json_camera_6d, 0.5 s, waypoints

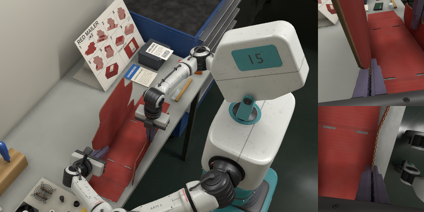R -35 132 1730, -6 63 78, 92 35 -20, 2. L -220 174 1698, 32 -29 90, 91 34 -22, 3. Base. Camera 1477, 6 -63 -78
{"right": {"position": [-0.035, 0.132, 1.730], "rotation": [0.397, -0.696, 0.598, 0.916, 0.346, -0.204], "gripper": 0.002}, "left": {"position": [-0.220, 0.174, 1.698], "rotation": [0.245, -0.896, -0.370, 0.915, 0.340, -0.218], "gripper": 0.003}, "base": [0.000, 0.000, 0.000]}

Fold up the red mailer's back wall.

{"right": {"position": [-0.034, 0.118, 1.717], "rotation": [0.437, -0.683, 0.586, 0.898, 0.372, -0.235], "gripper": 0.024}, "left": {"position": [-0.222, 0.177, 1.701], "rotation": [0.246, -0.894, -0.373, 0.916, 0.341, -0.212], "gripper": 0.000}, "base": [0.000, 0.000, 0.000]}
